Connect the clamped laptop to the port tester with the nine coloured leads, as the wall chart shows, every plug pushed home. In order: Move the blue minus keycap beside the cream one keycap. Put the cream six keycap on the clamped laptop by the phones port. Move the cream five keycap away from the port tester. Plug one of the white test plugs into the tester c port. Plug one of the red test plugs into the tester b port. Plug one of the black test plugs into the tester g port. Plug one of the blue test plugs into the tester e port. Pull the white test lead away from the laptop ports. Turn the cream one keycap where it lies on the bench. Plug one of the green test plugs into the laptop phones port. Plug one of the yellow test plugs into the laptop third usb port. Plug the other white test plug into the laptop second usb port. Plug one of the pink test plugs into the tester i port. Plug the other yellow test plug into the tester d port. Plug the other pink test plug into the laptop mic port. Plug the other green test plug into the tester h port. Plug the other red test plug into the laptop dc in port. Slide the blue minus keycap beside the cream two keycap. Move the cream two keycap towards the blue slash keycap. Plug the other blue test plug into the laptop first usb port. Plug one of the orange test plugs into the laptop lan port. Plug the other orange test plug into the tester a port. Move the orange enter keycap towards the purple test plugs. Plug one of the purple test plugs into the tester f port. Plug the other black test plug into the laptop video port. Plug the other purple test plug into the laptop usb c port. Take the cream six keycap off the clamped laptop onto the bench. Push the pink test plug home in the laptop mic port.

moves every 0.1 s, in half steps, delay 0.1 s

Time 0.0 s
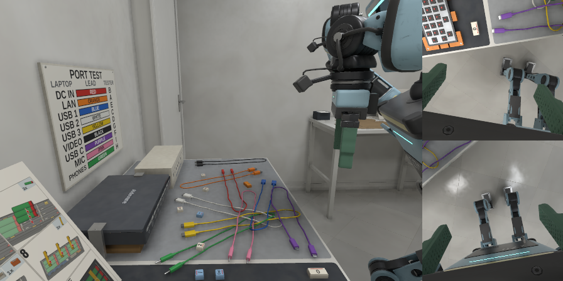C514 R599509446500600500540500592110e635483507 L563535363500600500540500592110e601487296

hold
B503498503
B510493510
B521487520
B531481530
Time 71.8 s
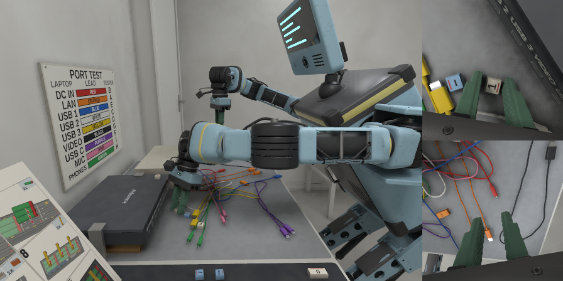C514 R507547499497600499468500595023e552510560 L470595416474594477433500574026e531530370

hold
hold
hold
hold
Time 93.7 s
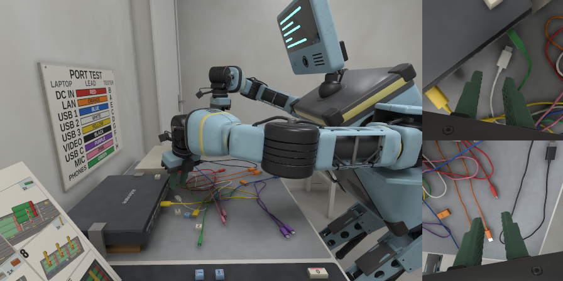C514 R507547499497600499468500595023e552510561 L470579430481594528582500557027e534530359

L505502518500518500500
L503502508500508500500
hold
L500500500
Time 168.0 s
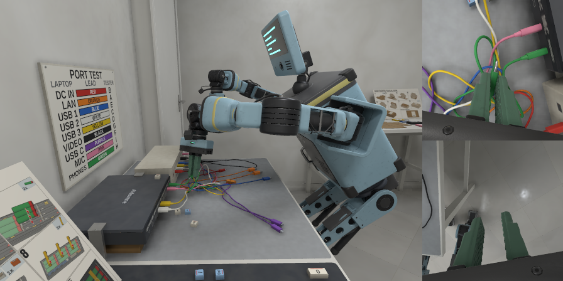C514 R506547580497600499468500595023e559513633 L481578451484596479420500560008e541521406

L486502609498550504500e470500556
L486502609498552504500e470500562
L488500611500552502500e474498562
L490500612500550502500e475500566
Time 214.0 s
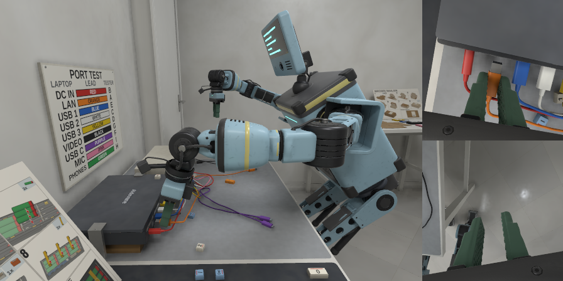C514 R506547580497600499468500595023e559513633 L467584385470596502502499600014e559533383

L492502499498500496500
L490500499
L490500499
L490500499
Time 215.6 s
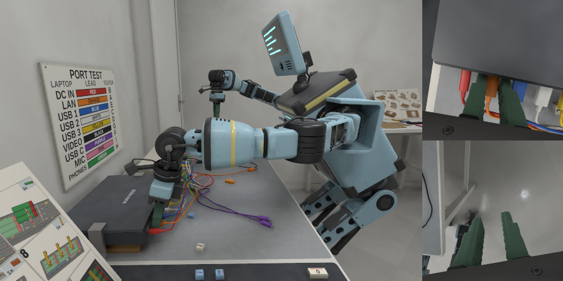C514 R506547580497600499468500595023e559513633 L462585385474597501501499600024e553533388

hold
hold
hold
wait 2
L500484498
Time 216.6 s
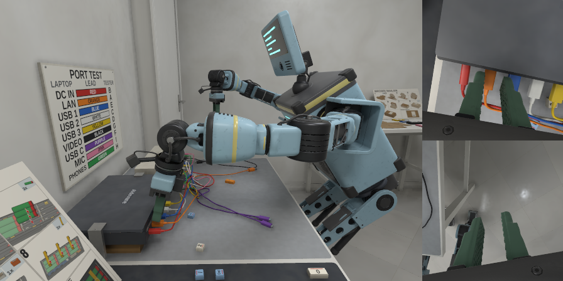C514 R506547580497600499468500595023e559513633 L465579388473596502504499600021e558531384

L555496578502554500500
L554500590502564500500
L554502592502566500504
L556502592502566500500
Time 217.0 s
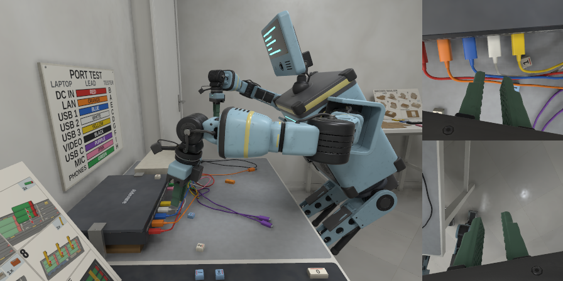C514 R506547580497600499468500595023e559513633 L477578405475596512543500590021e565532378

L558502590502566500500e511502493
L558502590502566500500e506500496
L558502590502566500500
L558502590502566498500
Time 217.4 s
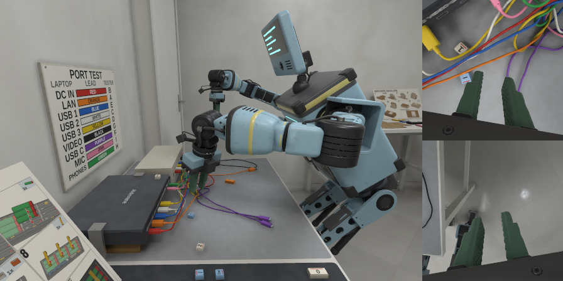C514 R506547580497600499468500595023e559513633 L489578424483596524581500559025e567532377

L556502590504566498500e485498509
L556500588504566500500
L558500586502566500500
L560500586502564498500
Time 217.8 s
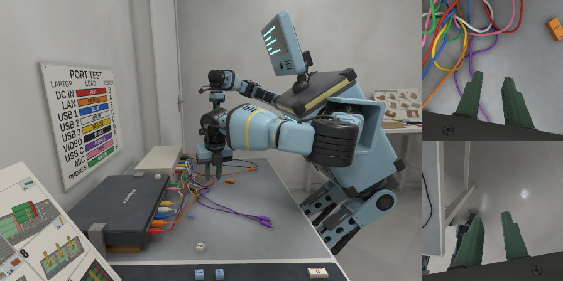C514 R506547580497600499468500595023e559513633 L502578444497595530599500512025e563532380

L558500586504564498500
L558502584504564498500e460496533
L558502582502564498500
L557500582502564500500
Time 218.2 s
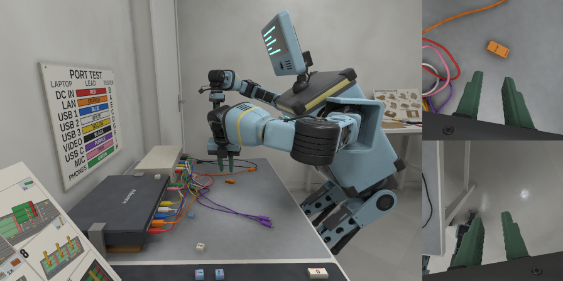C514 R506547580497600499468500595023e559513633 L515578463513595530593499463025e554532387

L557500582502564498500
L558500582502564498500e445498564
L557500582502564498500e447494569
L551500574502558498500
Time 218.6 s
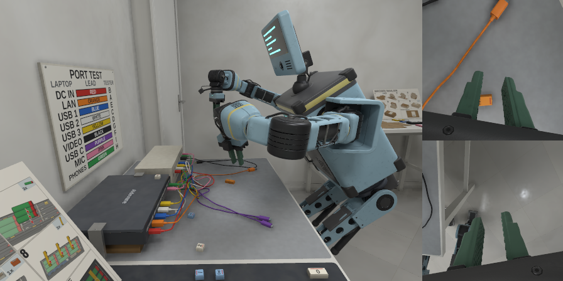C514 R506547580497600499468500595023e559513633 L528579481526594521564500423025e542532401

L544500565502546498500
L535500550502526500500
L523500538500508500500
L513500519
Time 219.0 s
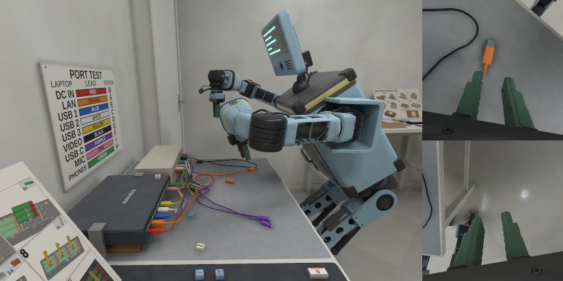C514 R506547580497600499468500595023e559513633 L537579494531594513539500408025e535532413

hold
L500502500
hold
L500500500
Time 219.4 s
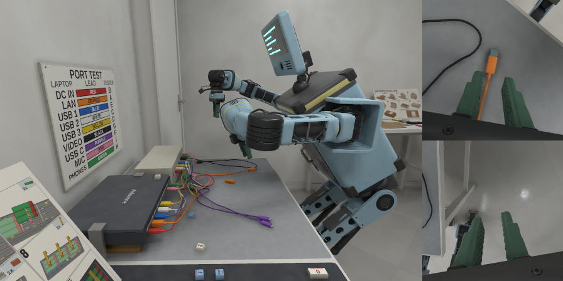C514 R506547580497600499468500595023e559513633 L538579496532594513539500408025e535532413

hold
L502506500
L506518502
L510532505
L512542507e498516504
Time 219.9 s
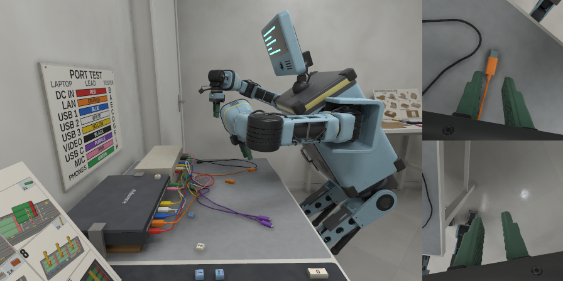C514 R506547580497600499468500595023e559513633 L539581496532594513540500408025e535535414

L514548507e498518504
L516550507e498522504
L514542505
L508526505
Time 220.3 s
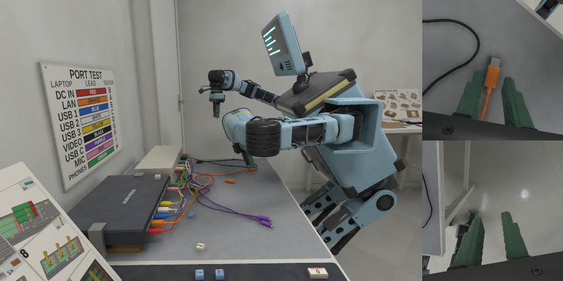C514 R506547580497600499468500595023e559513633 L542592498532594513539500408025e534539414

L504514502
hold
hold
L498500500502500500475
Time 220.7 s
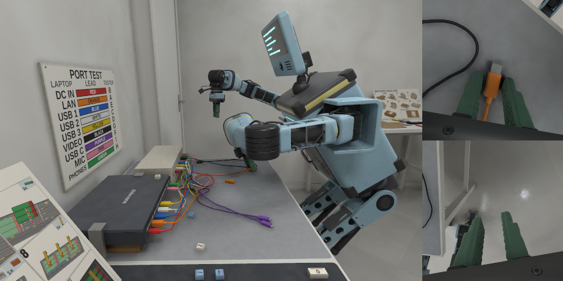C514 R506547580497600499468500595023e559513633 L543595498532594513540500408025e534540415

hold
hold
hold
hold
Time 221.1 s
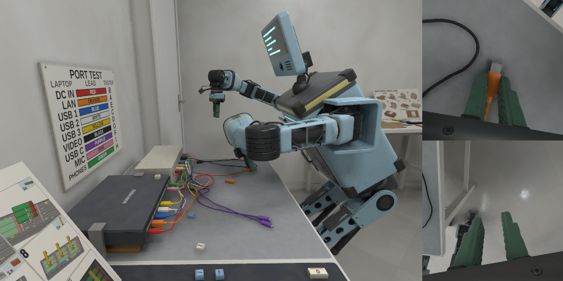C514 R506547580497600499468500595023e559513633 L542595498532594514540500408014e535540414

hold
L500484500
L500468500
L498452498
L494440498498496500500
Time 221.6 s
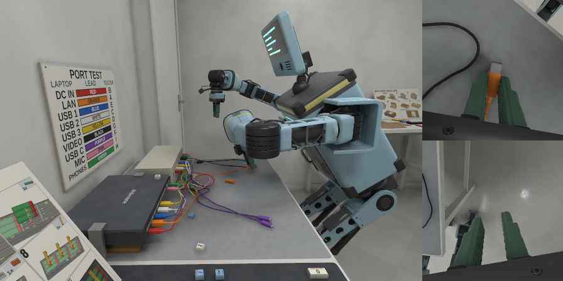C514 R506547580497600499468500595023e559513633 L542588498532594514540501408015e535537414

L484434497498474500500e507460488
L474436494500452500500e516458473
L465444490500438500500e520464465
L455450487500434502500e522468465
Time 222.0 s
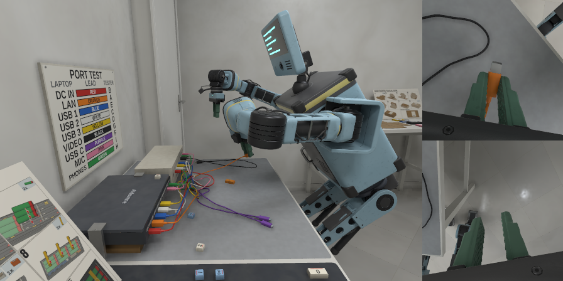C514 R506547580497600499468500595023e559513633 L537574497526594523567500425014e538529409

L449454484500432502500e522470467
L443458482500432502500e522472471
L441470478500432500500e522478471
L438474476500432500500e520480477
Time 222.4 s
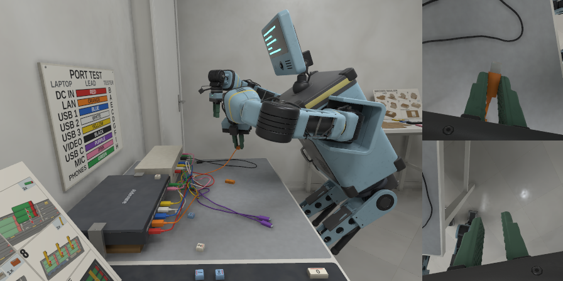C514 R506547580497600499468500595023e559513633 L525565493510594532595500469014e542523402

L436482474500432500500e517482481
L434488471498432502500
L434496469498432502500
L434504467500432500500
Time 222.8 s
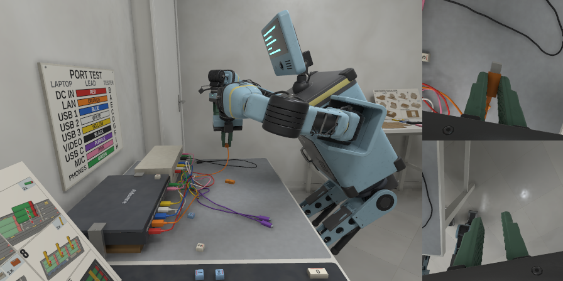C514 R506547580497600499468500595023e559513633 L510563486493594532598500521014e545520399

L434508465500432500500e506492494
L434508463500432502500e504486500
L436508466500432502500
L438510466500432502500
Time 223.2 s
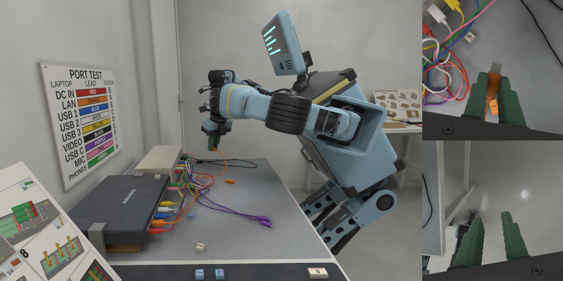C514 R506547580497600499468500595023e559513633 L496564478478594525574500567014e546518399

L438516464498432500500
L440522464498432500500
L444528466500432500500e487500519
L448534468500434502500e484500523
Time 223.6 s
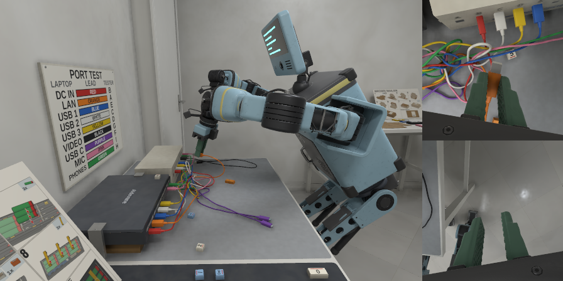C514 R506547580497600499468500595023e559513633 L482569471469595510531500595014e544518402

L452540473500448502500e482506525
L457546477500466500500
L465546486500484500500
L470542492
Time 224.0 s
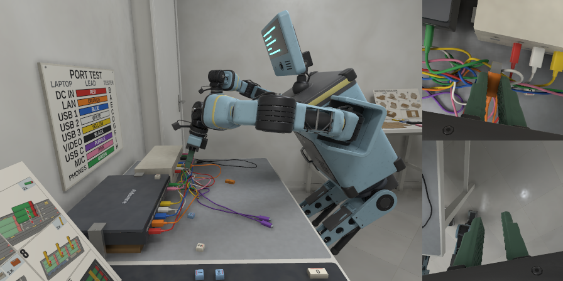C514 R506547580497600499468500595023e559513633 L473579466468595500503501600014e540521407

L480532497
L488522499
L494510500
hold
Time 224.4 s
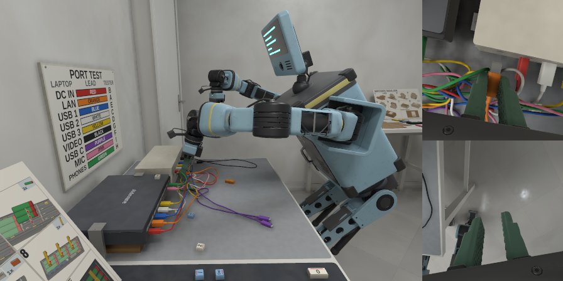C514 R506547580497600499468500595023e559513633 L470584465468595500503501600014e539524408

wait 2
L500502500500498500500
L496502500502498500500
L494504500502498500500
L492504499502498500500
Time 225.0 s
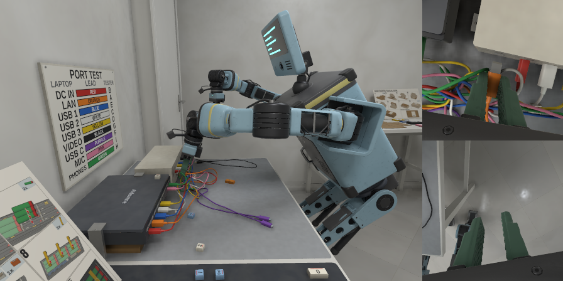C514 R506547580497600499468500595023e559513633 L469584465468595501501500600014e539525408

L490504501502498500500
L490502501
L490502501500498500500
L488500499
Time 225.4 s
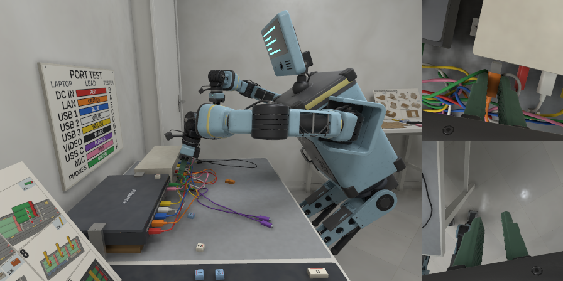C514 R506547580497600499468500595023e559513633 L467585465468595501500499600014e538525410

L488500499
L488502499
L486502499
L484502499
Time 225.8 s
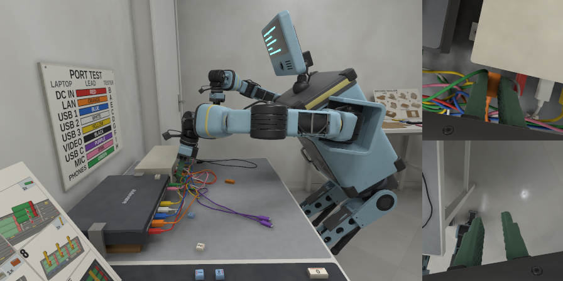C514 R506547580497600499468500595023e559513633 L465585465468595501500499600014e537526411

L484502499
L480502499
L478502498
L482502499
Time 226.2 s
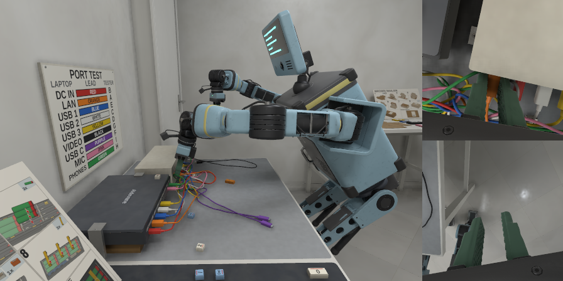C514 R506547580497600499468500595023e559513633 L464585465469595501500499600014e536526413

hold
hold
L490502499
L496502500500500504510
L498502500500502504507
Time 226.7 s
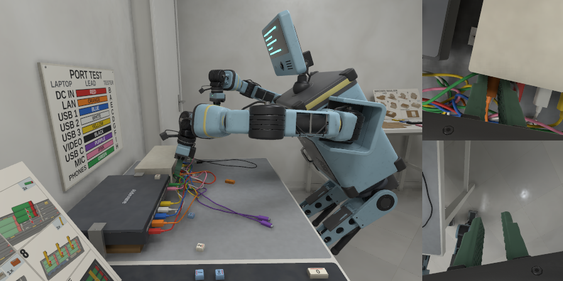C514 R506547580497600499468500595023e559513633 L464585465469595501499499600014e536526412

hold
hold
L496498498
Re500500500 L496484498e502486500
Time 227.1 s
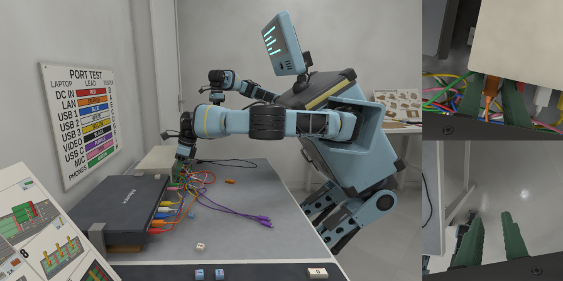C514 R506547580497600499468500595023e559513633 L464585465468595501500499600023e536526412

L500468500e504480498
L518456503e511474489
L542454503500506502506
L574466505500516500500
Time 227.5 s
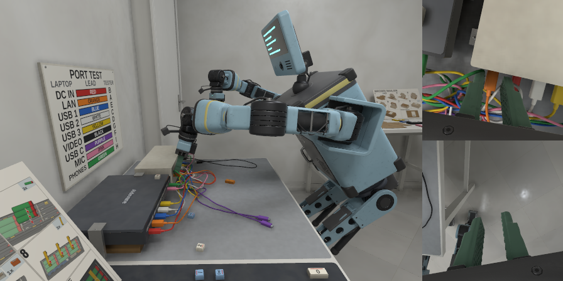C514 R506547580497600499468500595023e559513633 L467578466467595501501499600021e539521409

L596478509500526500500
L604490509500530500500e540490445
L606498507500530500500e542492447
L608506505500530500500e542500449
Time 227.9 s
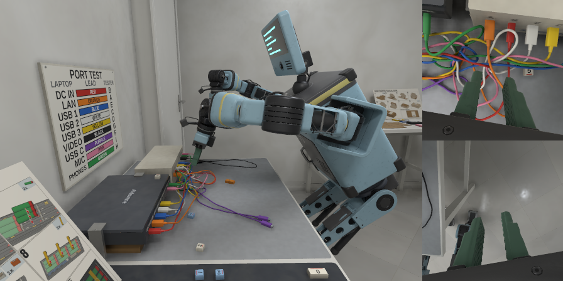C514 R506547580497600499468500595023e559513633 L488574467467594507520499598027e547519397

L606512503500530500500e539506455
L596516501500528500500
L586520498500526500500
L566518497500518500500
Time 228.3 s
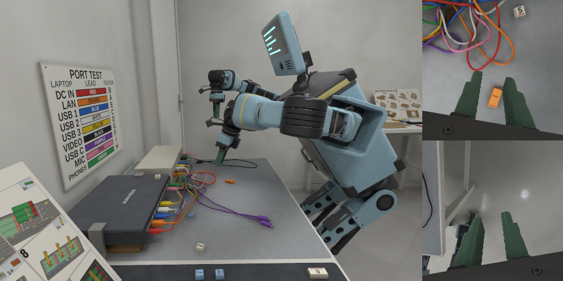C514 R506547580497600499468500595023e559513633 L510576468468594514541500591027e556521388

L546514497500510498500
L524508498
L508504499
hold
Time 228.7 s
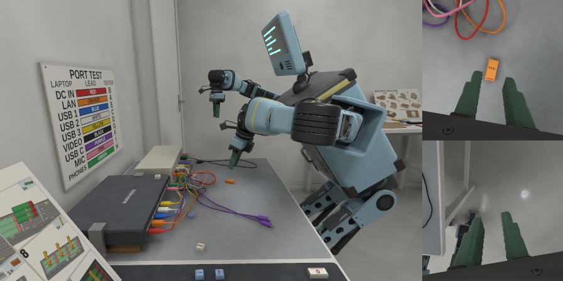C514 R506547580497600499468500595023e559513633 L518579467469594516547500588027e558523385

hold
L496512502
L494528504
L492540505498502500500e487512507
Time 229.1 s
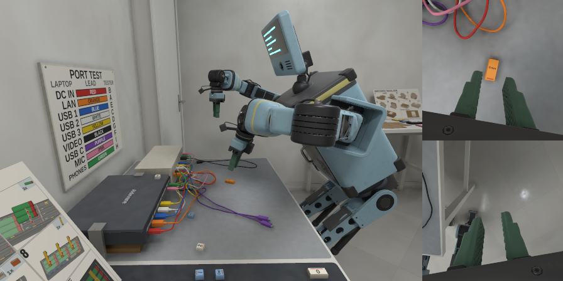C514 R506547580497600499468500595023e559513633 L517582467470594516547500588027e557524386

L490546505e485512511
L488550505e485518509
L490548505e489522507
L492536503e492514505
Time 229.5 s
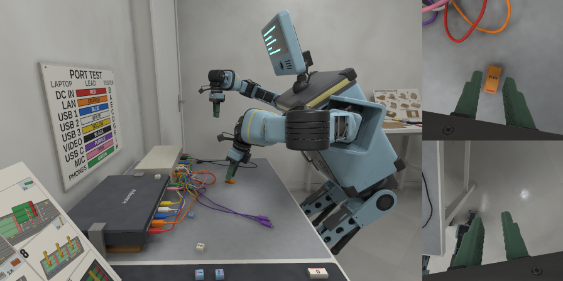C514 R506548580497600499468500595023e559513633 L515592469470594516547500588027e554528388

L494520504e494506504
L498508502e498504500
hold
hold
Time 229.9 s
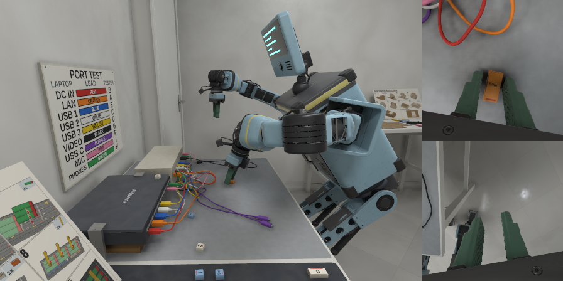C514 R506547580497600499468500595023e559514633 L514595469470594516547500588027e553529388

L500504500500500500486
hold
hold
hold
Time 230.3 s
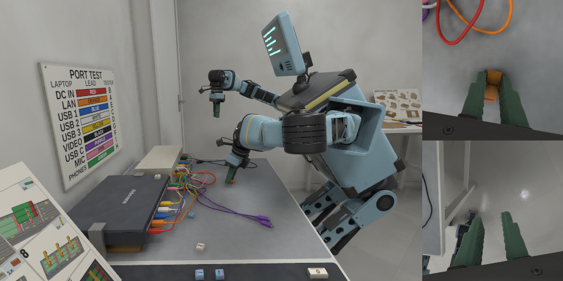C514 R506547580497600499468500595023e559513633 L514595469470594516548500588017e553529388

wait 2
L498500498
L498494498
L500488498
L504482498500498500500
L506482494500480500500
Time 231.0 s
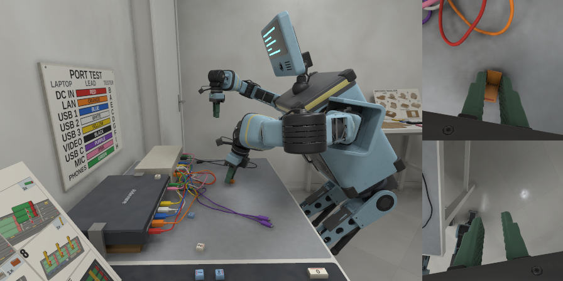C514 R506547580497600499468500595023e559513633 L514593469470594516547500588017e554528388

L507486492500460500500
L509488491500444500500
L511490489500434500500e480486523
L513492485500430500500e480486523
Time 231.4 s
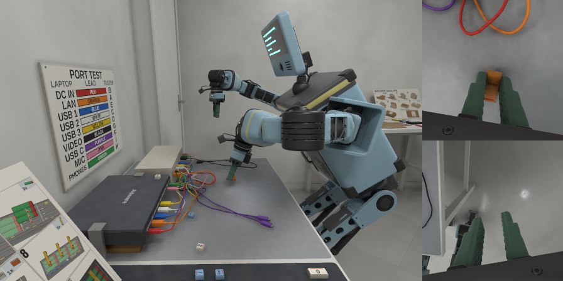C514 R506547580497600499468500595023e559513633 L516590467466594505515500599017e551526391

L515494485500430500500e478492527
L517498485500430500500e478496527
L519500485498430500500e478492527
L519500485498430500500
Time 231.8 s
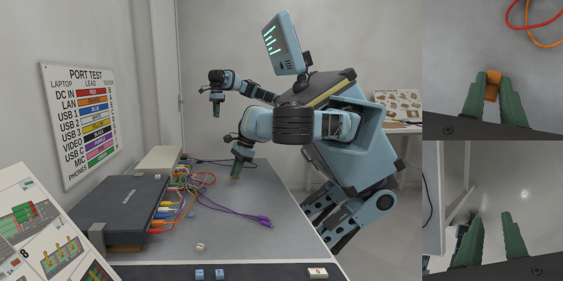C514 R506547580497600499468500595023e559514633 L520589464469594487462500593017e547524396

L519498487500430502500
L519498487500428502500
L521500487500428500500
L521502487500430500500e491496511
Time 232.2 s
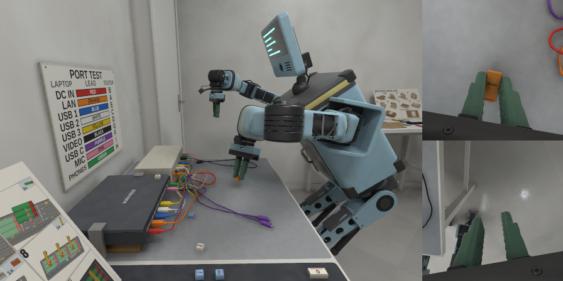C514 R506547580497600499468500595023e559514633 L524589461479594472420500560017e543525401

L521502489500434500500
L515502493500454500500
L508504497500476500500
L504502498500484500500
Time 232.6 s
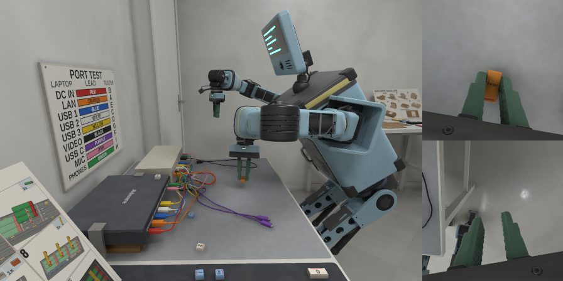C514 R506548580497600499468500595023e559513633 L528589459493594466403500523017e542525402

L504502498500486500500
Re500500500 L504502500500488500500e500486504
L506502504500488500500e501438520
L504500500500486500500e508392537
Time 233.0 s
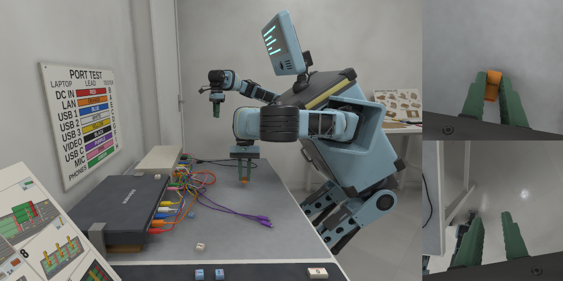C514 R506547580497600499468500595023e559513633 L529590459496594466401501512017e542520404

L510504503500488498500e516362561
L510504503502488496500e528344594
L501498490500480502500e538364595
L499500484500476504500e531418568
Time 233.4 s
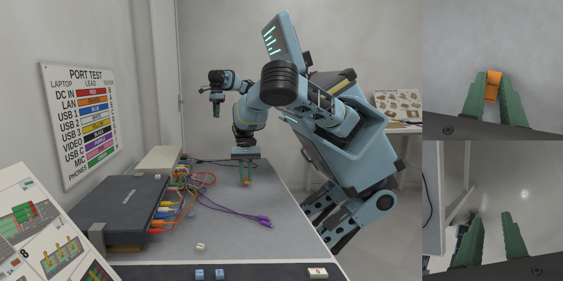C514 R506547580497600499468500595023e559513633 L531591459501594465400502502017e547489422

L505510488500480502500e517456551
L504514494500490500500e506478532
L502512498e499496514
Le498502502
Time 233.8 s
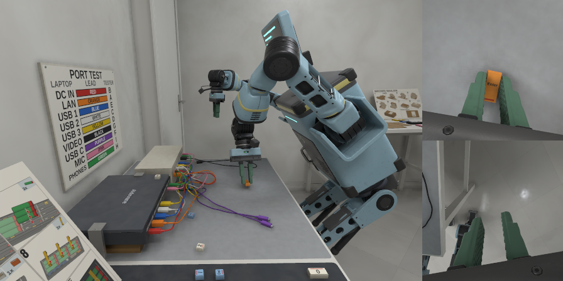C514 R506547580497600499468500595023e559513633 L531593457504594465401500490017e549483429

hold
hold
hold
L498504500502502500500
L496506498
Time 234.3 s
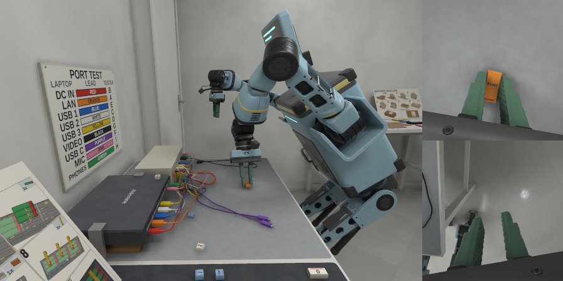C514 R506547580497600499468500595023e559513633 L531593457503594466400500491017e549484429

L494506496500502500500e493512489
L494506498500502500500e493512485
L496506498500502500500e495512490
L498504498500502500510e496508494
